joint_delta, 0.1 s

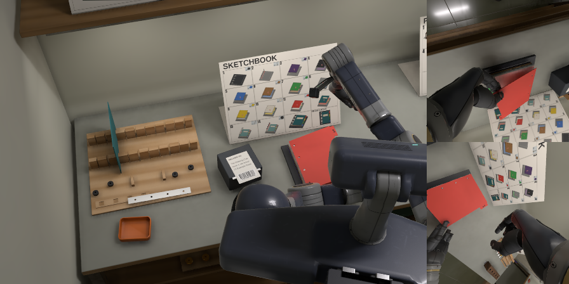R joints -23 90 -44 25 22 -99 -15, 621 18 290, -10 -65 -75, 73 47 -50, 9, tips 15 30 124, 15 64 126, 6 44 74, -10 40 66, -21 39 60. L joints -28 53 -51 47 -3 -106 -69, 520 -2 89, 61 78 -14, 9 11 99, 0, tips 18 -44 122, 20 -56 123, 6 -53 125, -10 -40 66, -21 -39 60. Torso joints 601. Base. Camera -494 141 1422, 61 18 -77, 23 -97 -4

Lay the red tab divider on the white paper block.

Rt500500500i500500500m500500500r500500500l500500500 L499497499495499506503500t503473485i500514494m499510495r500500500l500500500 B500500500
